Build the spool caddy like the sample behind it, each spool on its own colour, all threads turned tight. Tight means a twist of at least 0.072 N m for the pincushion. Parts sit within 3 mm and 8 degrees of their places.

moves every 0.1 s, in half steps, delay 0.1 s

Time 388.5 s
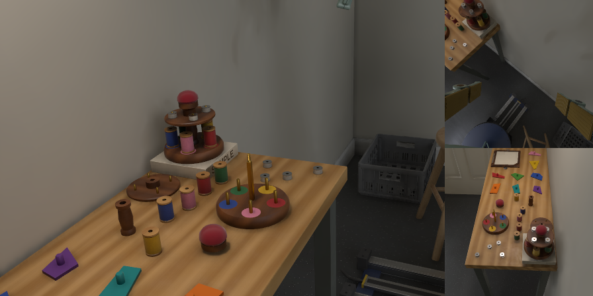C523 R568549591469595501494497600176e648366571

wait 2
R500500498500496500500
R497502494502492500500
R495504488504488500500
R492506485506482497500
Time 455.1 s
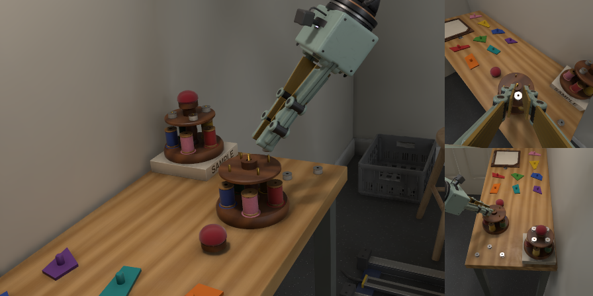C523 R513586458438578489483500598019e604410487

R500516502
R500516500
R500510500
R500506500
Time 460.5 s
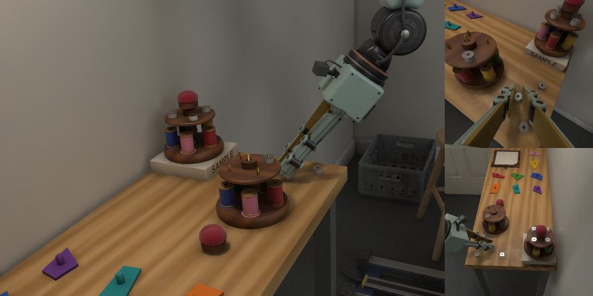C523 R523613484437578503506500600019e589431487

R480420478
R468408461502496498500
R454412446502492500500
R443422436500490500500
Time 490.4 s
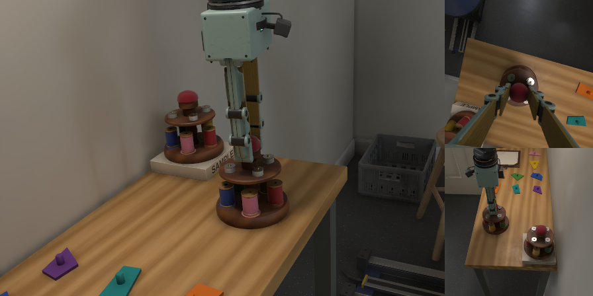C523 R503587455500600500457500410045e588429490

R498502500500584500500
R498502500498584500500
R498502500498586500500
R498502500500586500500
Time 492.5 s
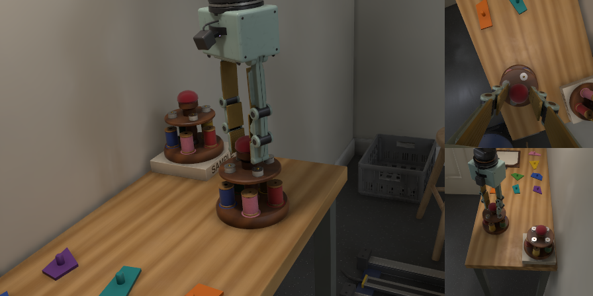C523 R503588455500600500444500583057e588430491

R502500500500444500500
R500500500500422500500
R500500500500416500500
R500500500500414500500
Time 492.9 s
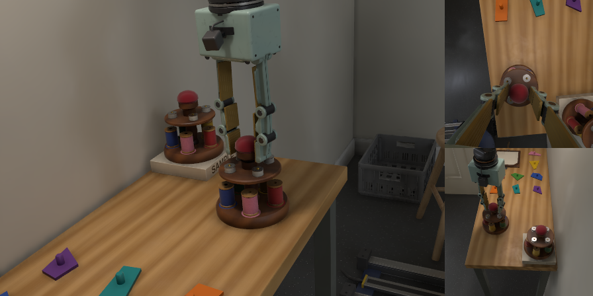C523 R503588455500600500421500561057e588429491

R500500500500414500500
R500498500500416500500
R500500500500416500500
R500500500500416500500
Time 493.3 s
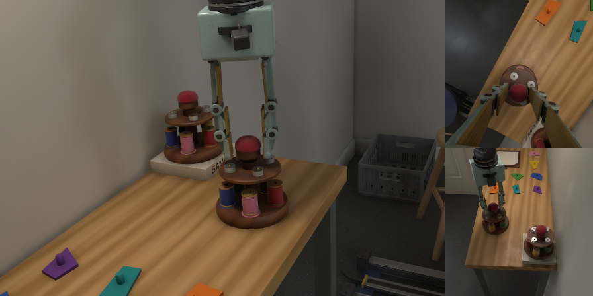C523 R503588455500600500400500504057e588429491

R500500500500416500500
R500500500500416500500
R500500500500416500500
R500500500500416500500
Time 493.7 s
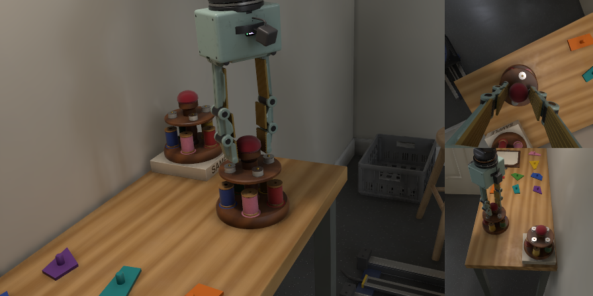C523 R503588455500600500415500447057e588429491

R500500500500416500500
R500498500500416500500
R500500500500414500500
R500500500500414500500
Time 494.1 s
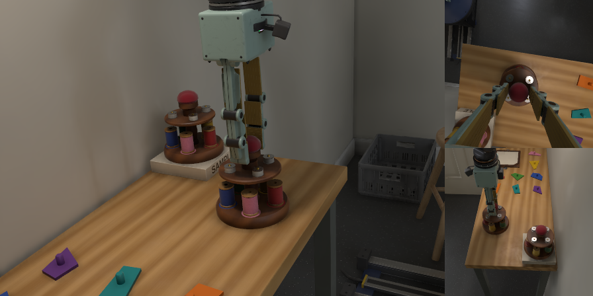C523 R503588455500600500460500408057e588429491

R500500500500416500500
R500500500500416500500
R500500500500416500500
R500500500500416500500
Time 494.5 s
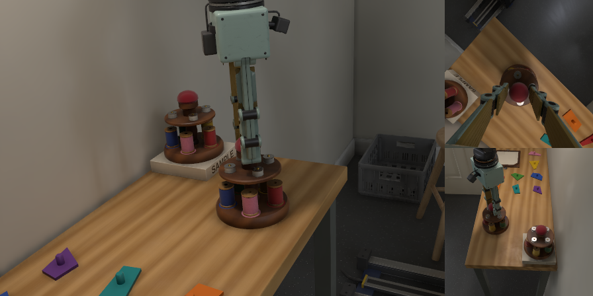C523 R503588455500600500520500402057e588429491

R500500500500416500500
R500500500500416500500
R500500500500416500500
R500500500500416500500
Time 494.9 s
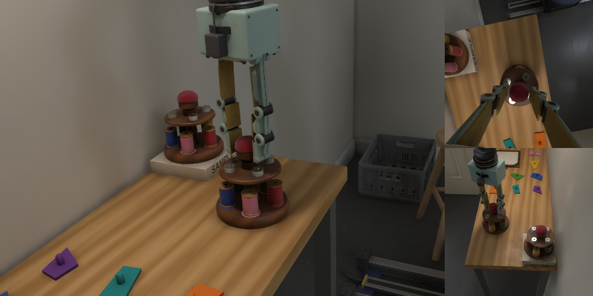C523 R503588455500600500572500431057e588429491

R500500500500416500500
R500500500500416500500
R500500500500416500500
R500500500500416500500
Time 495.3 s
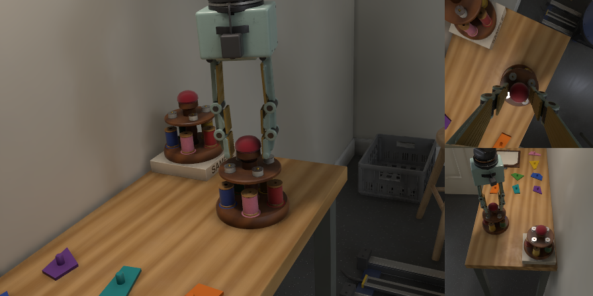C523 R503588455500600500597500477057e588429491

R500500500500416500500
R500500500500416500500
R500500500500416500500
R500500500500416500500
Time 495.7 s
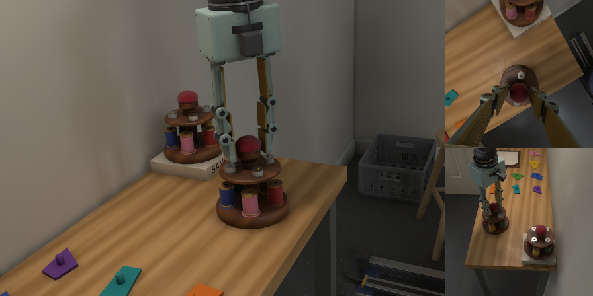C523 R503587455500600500590500543057e588429491

R500500500500416500500
R500500500500416500500
R500500500500416500500
R500500500500416500500
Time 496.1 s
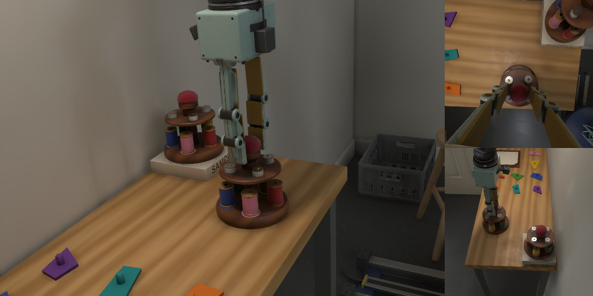C523 R503587455500600500550500587057e588429490

R500500500500416500500
R500500500500416500500
R500500500500440500500
R500500500500472500500
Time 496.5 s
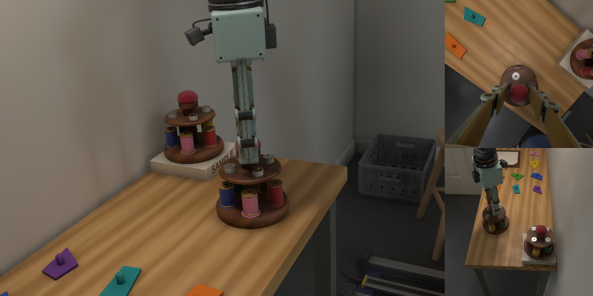C523 R503588455500600500492500600057e588429490

hold
R500500500500500500482
hold
hold
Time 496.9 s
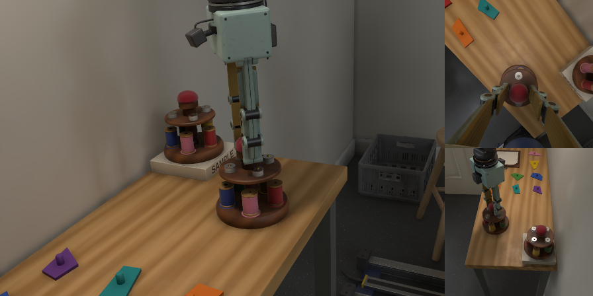C523 R503588455500600500479500598057e588429490

hold
R500500500500502500500
R500500500500524500500
R500500500500556500500
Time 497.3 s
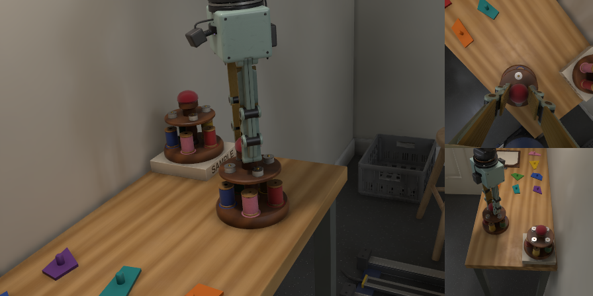C523 R503587455500600500479500598045e588429490

R500500500500578500490
R500500500500584500500
R500500498500586500500
R500500498500586500500
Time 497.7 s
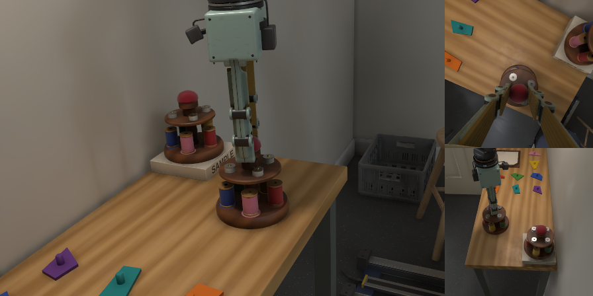C523 R503588455500600500527500596045e588430490

R500500498500584500500
R500500498500584500500
R500500498500584500500
R500500498500584500500
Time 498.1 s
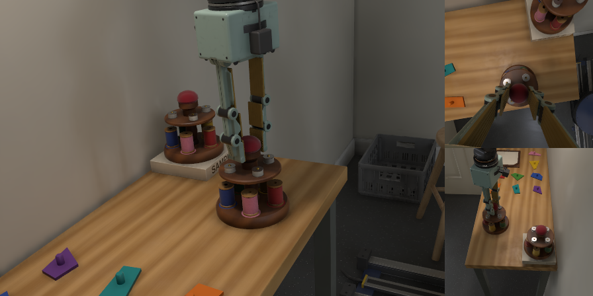C523 R503588455500600500577500563045e588430491

R500500498500584500500
R500500498500584500500
R498500496500584500500
R498500496500584500500
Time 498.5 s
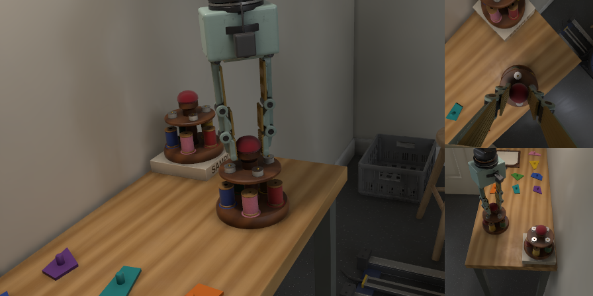C523 R503588455500600500600500508045e588429491

R498500496500584500500
R498500498500584502500
R498500498500584502500
R498500496500584500500
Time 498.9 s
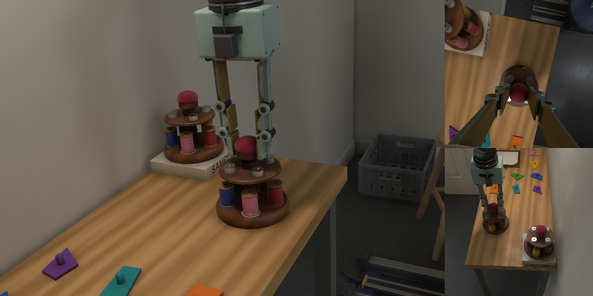C523 R503588455500600500587500450045e588429491

R498500496500584500500
R498500496500584502500
R498500498500584502500
R496500498500584500500
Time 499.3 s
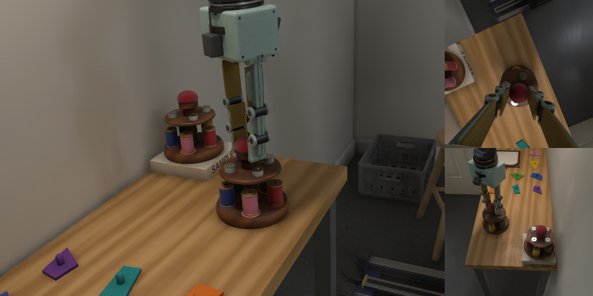C523 R503588455500600500543500410045e588429491

R496500498500584500500
R496500498500584500500
R496500498500584502500
R496500498500584500500
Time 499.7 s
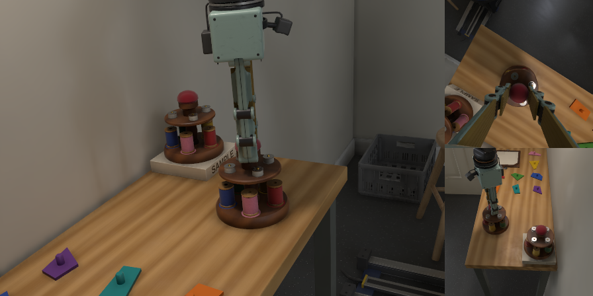C523 R503588455500600500484500401045e588429491

R496500498500584500500
R496500500500584500500
R496500500502584500500
R496500500502584500500
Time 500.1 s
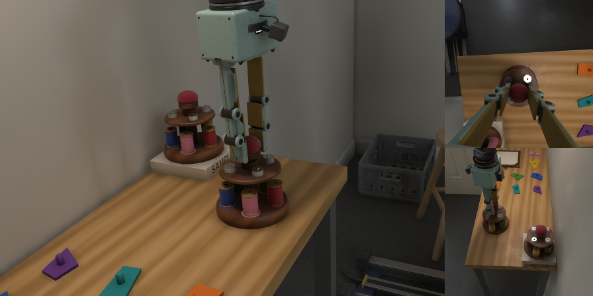C523 R503588455500600499431500428045e588429491

R498500500500586500500
R498500500500584500500
R498500500500584500500
R498500500500584500500
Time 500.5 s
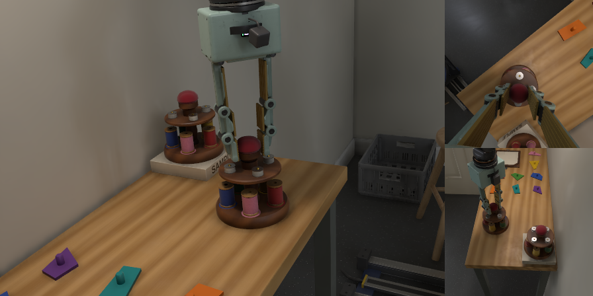C523 R503588455500600500402500480045e588429491

R498500500500584500500
R498500502500584500500
R498500500500584500500
R500500500500584500500
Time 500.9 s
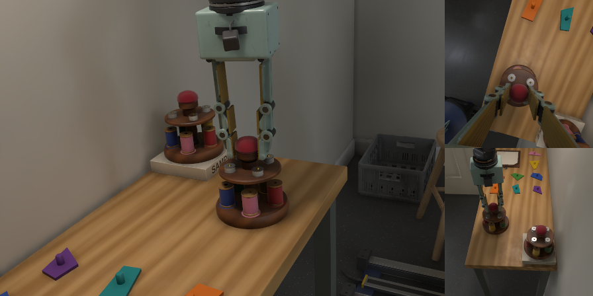C523 R503588455500600500405500532045e588429490

R500500500500582500500
R500500500500560500500
R500500500500528500500
hold
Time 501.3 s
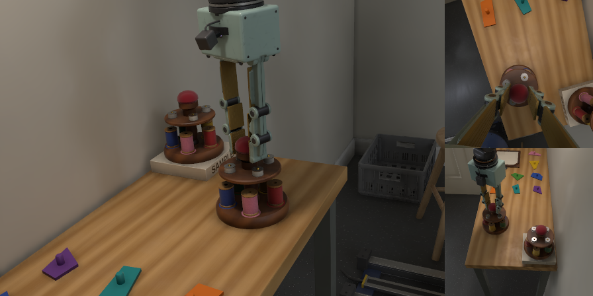C523 R503588455500600500442500581045e588430490

hold
R500500500500500500511
hold
hold
hold
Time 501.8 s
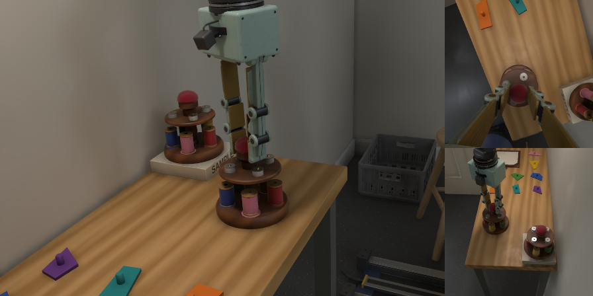C523 R503588455500600500444500583046e588429490

hold
hold
R500500500500490500500
R500500500500460500500
R500500500500432500500
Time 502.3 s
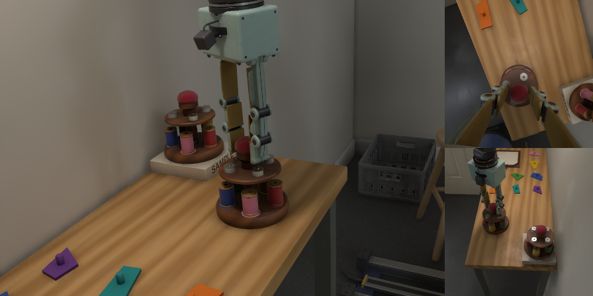C523 R503588455500600500442500582056e588429490

R500500500500416500500
R500500500500414500500
R500500500500416500500
R500500500500416500500
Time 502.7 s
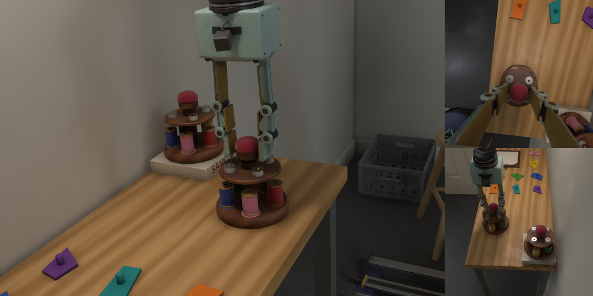C523 R503588455500600500409500541056e588429490

R500500500500416500500
R500500500500416500500
R500500500500416500500
R500500500500416500500
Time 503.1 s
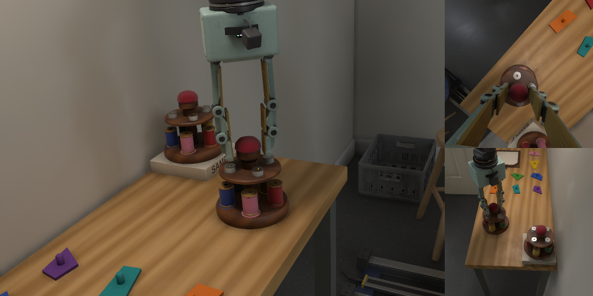C523 R503588455500600500402500482056e588429490

R500500500500416500500
R500500500500416500500
R500500500500416500500
R500500500500416500500
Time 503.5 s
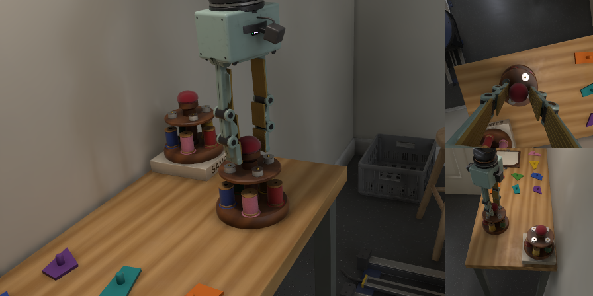C523 R503588455500600500430500429056e588429491

R500500500500416500500
R500500500500416500500
R500500500500416500500
R500500500500414500500
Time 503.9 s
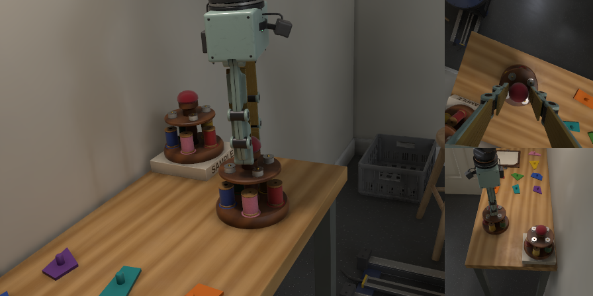C523 R503588455500600500482500402056e588429491

R500500500500414500500
R500500500500416500500
R500500500500416500500
R500500500500416500500
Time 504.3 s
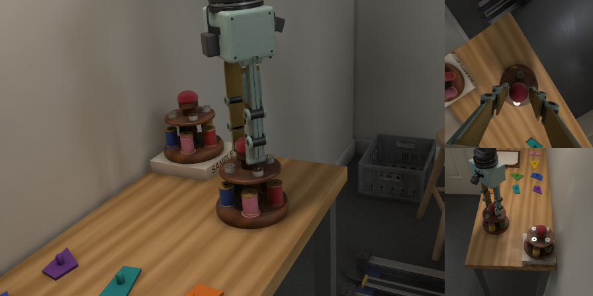C523 R503588455500600500542499409056e588429491

R500500500500416500500
R500500500500416500500
R500500500500416502500
R500500500500416502500
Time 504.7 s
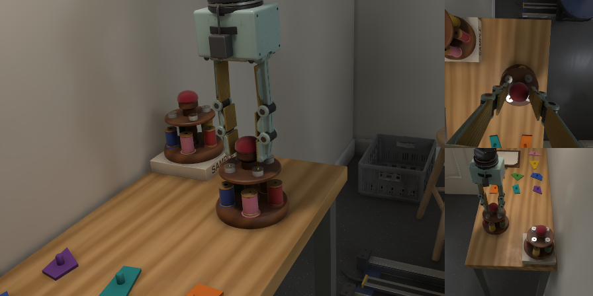C523 R503588455500600500586499449056e588430491

R500500500500416500500
R500500500500416500500
R500500500500416500500
R500498500500416500500
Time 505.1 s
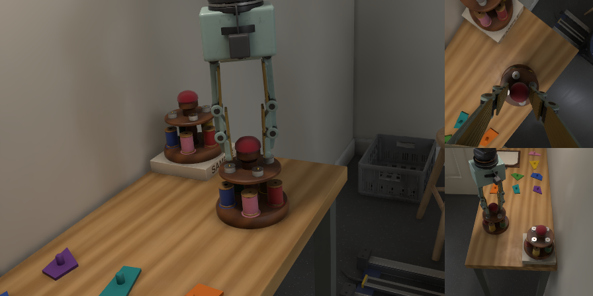C523 R503588455500600500600500507056e588430491

R500500500500416500500
R500500500500416500500
R500500500500416500500
R500500500500416500500
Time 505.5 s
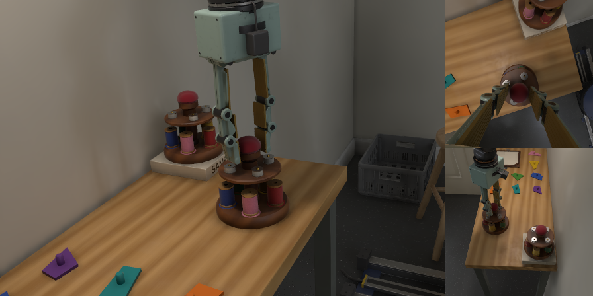C523 R503588455500600500578500563056e588429491

R500500500500416500500
R500500500500416500500
R500500500500416500500
R500500500500416500500
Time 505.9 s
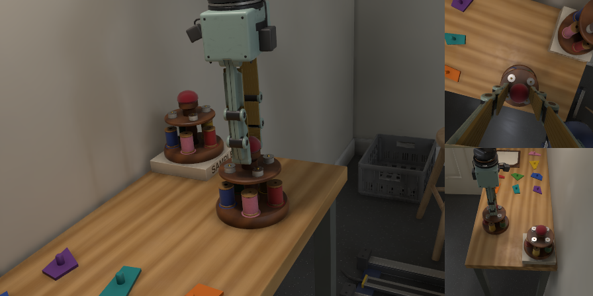C523 R503588455500600500529500596056e588430491

R500500500500426500500
R500500500500456500500
hold
hold
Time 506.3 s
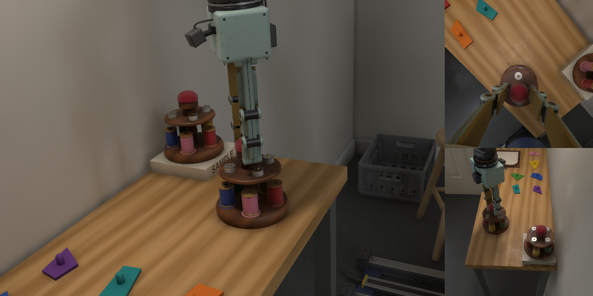C523 R503588455500600500480500598056e588430490

R500500500500500500482
hold
hold
hold
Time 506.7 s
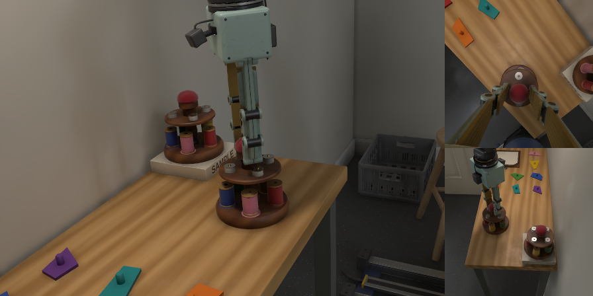C523 R503588455500600500479500598053e588430490

hold
hold
R500500500500512500500
R500500500500542500490
R500500500500568500500
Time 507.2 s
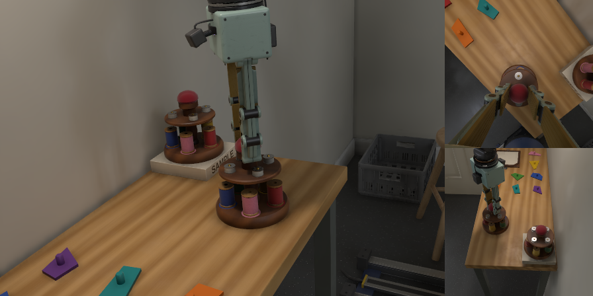C523 R503588455500600500481500598045e588430490

R500500500500582500500
R500500498500584500500
R500500498500584500500
R500500498500584500500
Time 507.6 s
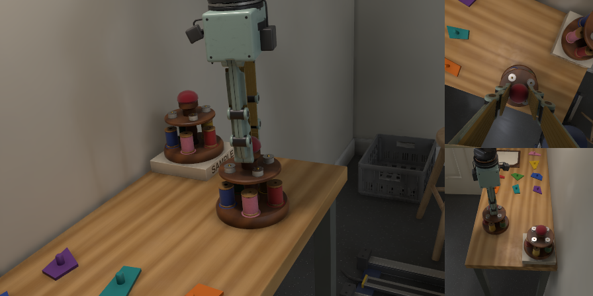C523 R503588455500600500527500596045e588430491

R500500498500584500500
R500500498500584500500
R500500498500584500500
R500500498500584500500
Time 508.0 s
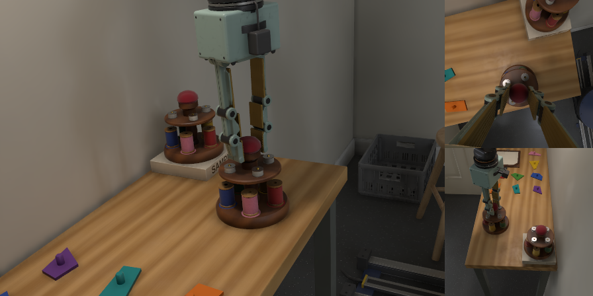C523 R503588455500600500582500558045e588429491

R500500498500584500500
R500500496500586500500
R500500496500586500500
R498500496500584500500
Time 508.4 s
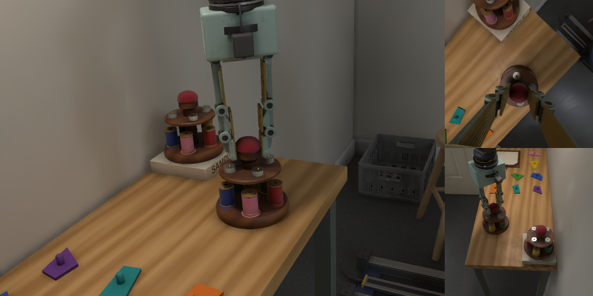C523 R503588455500600500600500501045e588429491

R498500496500584500500
R498500496500584500500
R498500496500584500500
R498500496500584500500
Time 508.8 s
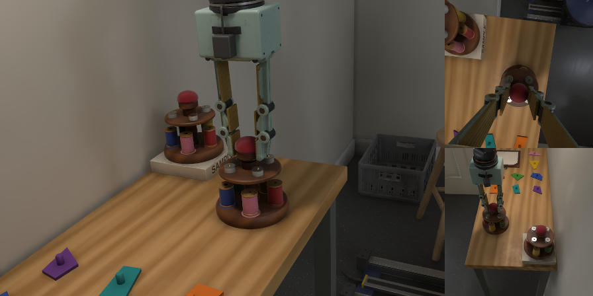C523 R503588455500600500583500444045e588429491

R498500496500584500500
R498500498500584500500
R496500498500584500500
R496500498500584500500
